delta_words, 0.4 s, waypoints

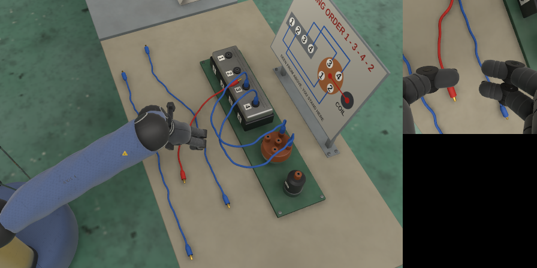R -55 1123 650, 29 92 28, 95 -26 -15, 25, tips 0 -25 159, 15 23 160, -15 23 160. Base. Camera 1251, -1 85 52, 100 1 0

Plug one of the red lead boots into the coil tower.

R left 20 down 80 near 47 tipnear 19 ccw 16 tipleft 13 close 1t500500500i500500500m500500500 B500500500
